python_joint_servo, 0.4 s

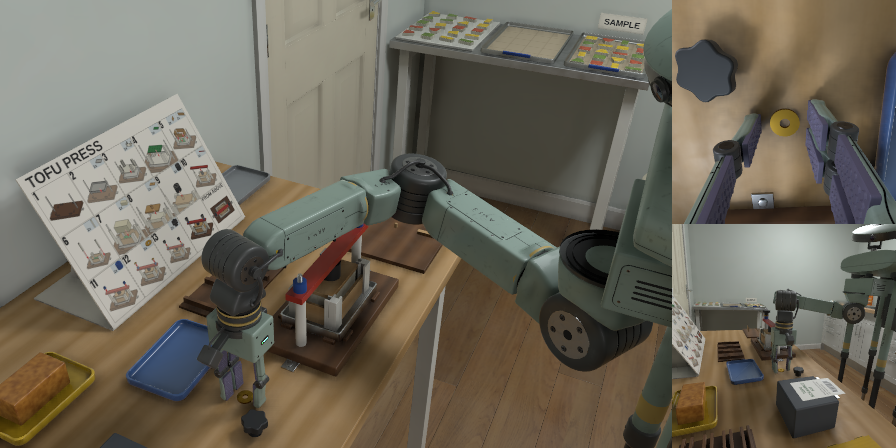R joints 31 97 -85 104 -83 93 -13, 684 185 19, 0 0 -100, 100 -6 0, 40. Torso joints 600. Base. Camera 235 795 802, 37 -76 -54, -89 -45 1
arm.servo_j([0.534, 1.686, -1.490, 1.820, -1.441, 1.617, -0.221])
arm.gripper.move(0.040)
torso.move(0.600)
base.move(0.000, 0.000, 0.000)

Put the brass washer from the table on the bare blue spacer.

arm.servo_j([0.532, 1.683, -1.495, 1.818, -1.445, 1.615, -0.222])
arm.gripper.move(0.013)
